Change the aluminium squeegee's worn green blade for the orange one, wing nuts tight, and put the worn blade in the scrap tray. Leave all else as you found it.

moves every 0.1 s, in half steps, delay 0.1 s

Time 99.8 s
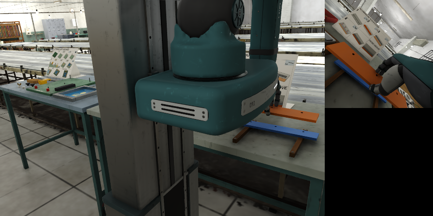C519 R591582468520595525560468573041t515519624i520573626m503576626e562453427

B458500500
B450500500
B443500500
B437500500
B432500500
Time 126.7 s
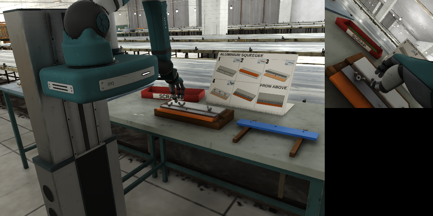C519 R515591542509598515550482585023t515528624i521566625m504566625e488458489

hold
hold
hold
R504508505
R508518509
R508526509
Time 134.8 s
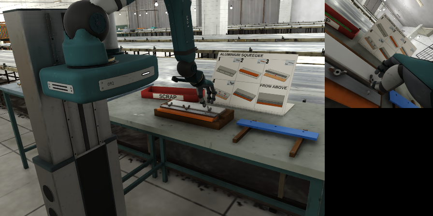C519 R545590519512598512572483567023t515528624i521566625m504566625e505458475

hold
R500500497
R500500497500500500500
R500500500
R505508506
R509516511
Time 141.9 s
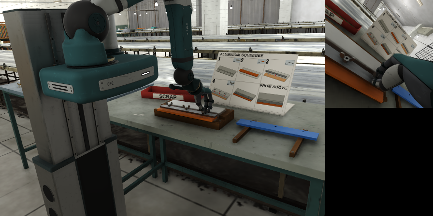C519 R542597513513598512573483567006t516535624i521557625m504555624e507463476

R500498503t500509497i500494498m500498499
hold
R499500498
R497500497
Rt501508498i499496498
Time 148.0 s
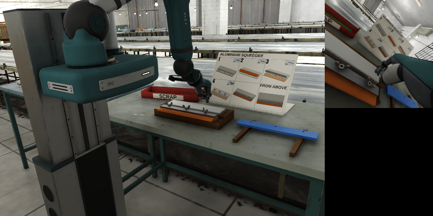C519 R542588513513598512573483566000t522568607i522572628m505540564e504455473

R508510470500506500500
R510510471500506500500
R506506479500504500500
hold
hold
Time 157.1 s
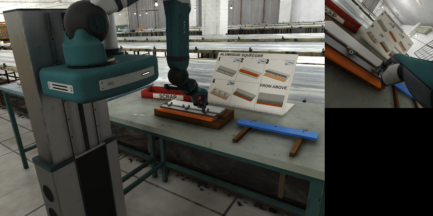C519 R536594505513599511574483565000t522565608i522568627m505540564e506457473

R465478558500484500500
R455496577500478500500
R453504578500480500500
R460504565500484500500
R469502547500488500500
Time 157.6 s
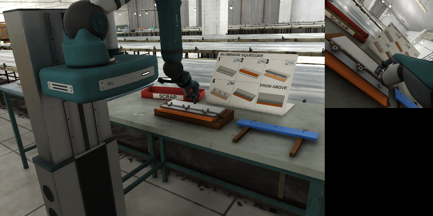C519 R527590521511599513563483575000t522565608i522568627m505540564e497456481

R477500529500492500500
R489500515
hold
hold
R498510501
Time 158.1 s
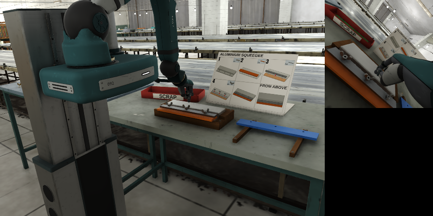C519 R524590526511599513560483578000t522565608i522568627m505540564e495456482

R498522501
R501524502
R501520502
R501510502503500500500
R499504498
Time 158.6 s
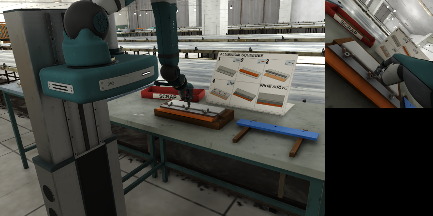C519 R524595526511599513560483578000t522565608i522568627m505540564e497461485

R503500487500502500500
R505500475500504500500
R495500465500504500500
R478500464
R461500478500496500500
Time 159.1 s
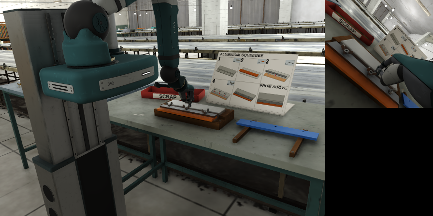C519 R524595522511598514562482577000t522566608i523569628m505540564e498460483

R452502501500490500500
R462502529500488500500
R483502548498490501500
R514500548500496500500
R538500533500502500500
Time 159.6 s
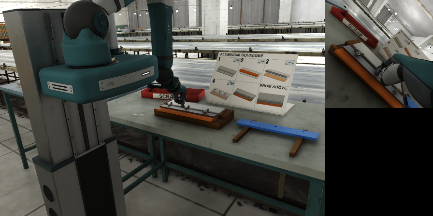C519 R517596526510598514556483581000t522566608i522568627m505540564e494461487

R547498503500508500500
R539498472500512500500
R513498453500510500500
R486500449
R463502468500498500500
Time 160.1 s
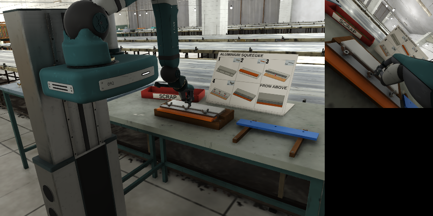C519 R524595522511598514562483577000t522566608i523569628m505540564e498460483

R451502494500492500500
R460502523500488500500
R479500546500490500500
R509500552
R535500539500502500500
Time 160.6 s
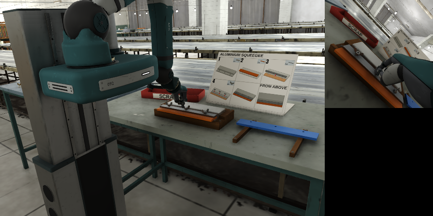C519 R516596525510598514557482580000t522566609i522568627m505540564e494461487

R546500508500506500500
R542498478500510500500
R518498456500510500500
R492500450
R466502463500498500500
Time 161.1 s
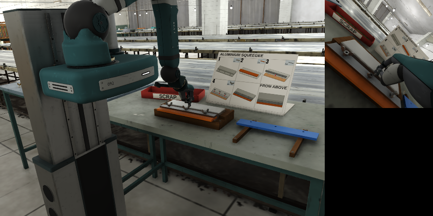C519 R524596523511598514562483577000t522566608i523569628m505540564e498461484

R452502486500492500500
R456502519500488500500
R475500545500488500500
R504500551500494500500
R530500543500500500500
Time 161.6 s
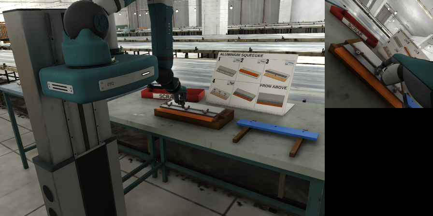C519 R516596525510598514556482581000t522566609i522568627m505540564e494461487

R546500514500506500500
R544498484500510500500
R524500457500510500500
R498500447502508499500
R470500460500500500500
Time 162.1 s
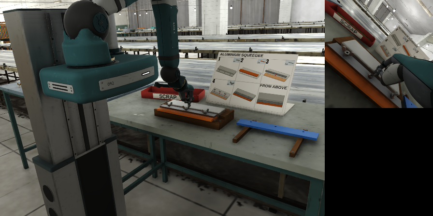C519 R524596523511598513561483577000t522566608i523569628m505540564e498461484

R453500484500494500500
R455502514500490500500
R471502540500488500500
R498502551
R526500546500498500500
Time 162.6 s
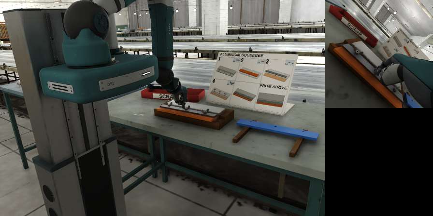C519 R516596524510598514557482580000t522566609i522568627m505540564e494461487

R539500522500504500500
R542498494500508500500
R529498476500510500500
R515498472
R505500481500504500500
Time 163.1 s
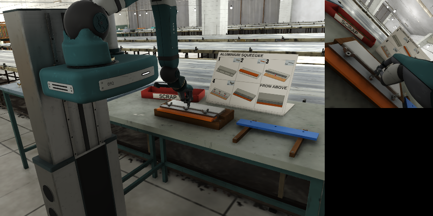C519 R524596526511598514561483578000t522566609i523568627m505540564e497462484

hold
hold
R500500497
hold
R499500493
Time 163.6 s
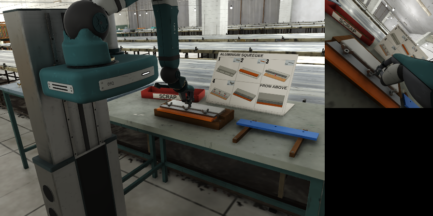C519 R525596524511598514561483577000t522566609i523568628m505540564e498462484

R498500488
R497500487500502500500
R497500487
R493500488
R491500489
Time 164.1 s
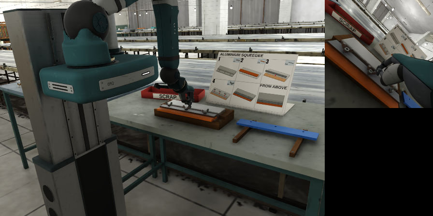C519 R524596522511598514562482576000t522566608i523569628m505540564e498461484

R490500491
R490500491500498500500
R486500493
R486500496
R485500497500498500500
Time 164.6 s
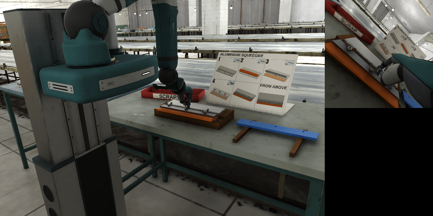C519 R522596520511598514562482577000t522566608i522569628m505540564e498461484

R483500498500496500500
R483500501
R483500501500496500500
R483500504
R480500507500496500500
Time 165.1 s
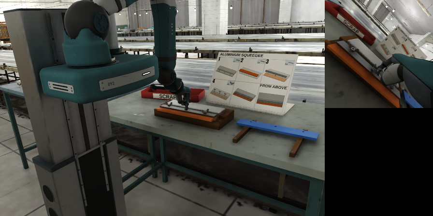C519 R520596520511598514560482578000t522566608i521570628m505540564e497461484

R479500509
R479500512498494501500
R480500517
R497500500500500500500
hold
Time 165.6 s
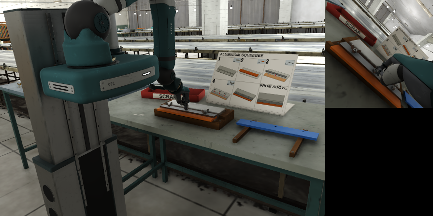C519 R519596520510598514560483578000t521566608i520569627m505540564e497461485

R494500502
hold
hold
hold
R500494500500500500500
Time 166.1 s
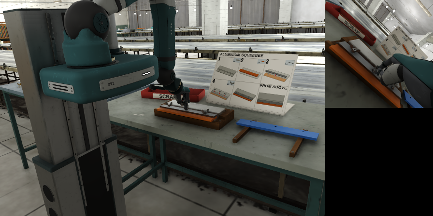C519 R519596520510598514560482578000t522566608i521569627m505540564e497461485

R506486498499500498500
R498470507499498498500
R485460523500494500500
R466472549500486500500
R449490573500480500500
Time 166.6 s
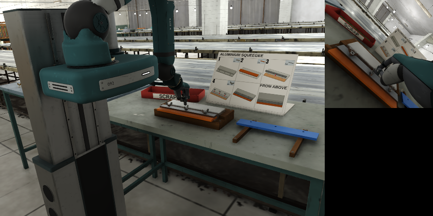C519 R518590523510598514558482579000t522566608i522569628m505540564e492455484

R444502580500480500500
R448502572500482500500
R461502553500486500500
R473500536500492500500
R484500518501496502500
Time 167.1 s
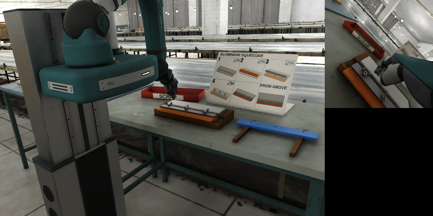C519 R507590540509599515545483588000t522566608i522569628m505540564e484457490

hold
R497500503
hold
hold
R502510499
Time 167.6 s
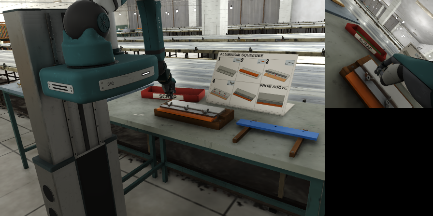C519 R505590542508598515544483588000t522566608i522569628m505540564e483457490

R500522497
R502524499
R502520499
R502512499
R502504496
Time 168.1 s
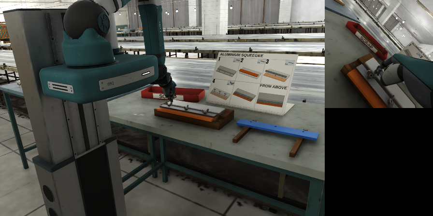C519 R505595542508599515544483588000t522566608i522569628m505540564e485462492

R504500486502502499500
R505500475502504499500
R493500467
R477500467500500500500
R459500479498494501500
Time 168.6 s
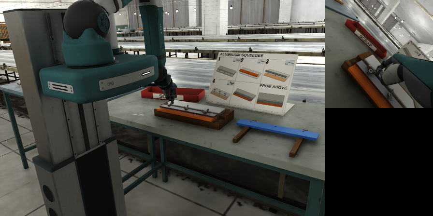C519 R505595537509598516546482587000t522566608i522569628m505540564e485461492

R452500501498490501500
R463500531500490500500
R484500550500492500500
R514500548500498500500
R537500532500504500500
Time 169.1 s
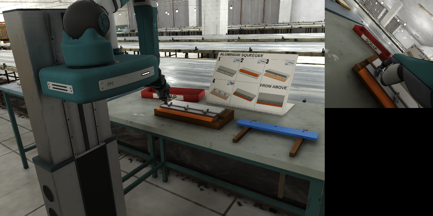C519 R498595541507598516540482590000t522565609i522568627m505540564e482462494

R545500501500510500500
R538500471500510500500
R514500452
R489500449
R463500468500496500500
